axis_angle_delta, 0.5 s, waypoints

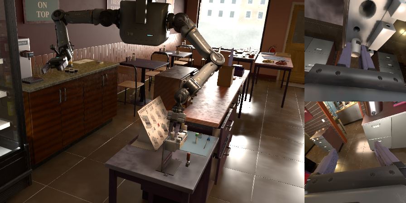R 498 -398 502, 96 14 -24, 9 -97 -22, 94. L 508 311 220, 42 -7 -90, 16 99 0, 23. Base. Camera 1877 451 860, -93 -18 -32, -21 98 6

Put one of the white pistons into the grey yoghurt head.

right position: -0.1 -0.1 0.0; rotation: -0.66 0.75 -0.04 0.1
left position: -0.1 0.0 0.0; rotation: 0.33 0.94 -0.04 0.9; gripper: 3.3
